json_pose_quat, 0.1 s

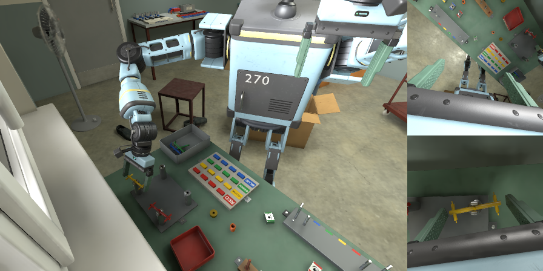R 491 -423 843, 38 -15 -92, -35 -94 0, 110. L 474 98 1338, -1 0 -100, 0 -100 0, 110. Base. Camera 921 -23 1509, -74 -22 -64, -29 96 1
{"right": {"position": [0.491, -0.423, 0.843], "rotation": [0.039, 0.963, -0.175, 0.202], "gripper": 0.110}, "left": {"position": [0.474, 0.098, 1.338], "rotation": [0.001, 1.000, 0.000, -0.003], "gripper": 0.110}, "base": [0.000, 0.000, 0.000]}

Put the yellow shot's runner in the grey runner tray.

{"right": {"position": [0.491, -0.422, 0.843], "rotation": [0.038, 0.964, -0.170, 0.202], "gripper": 0.075}}
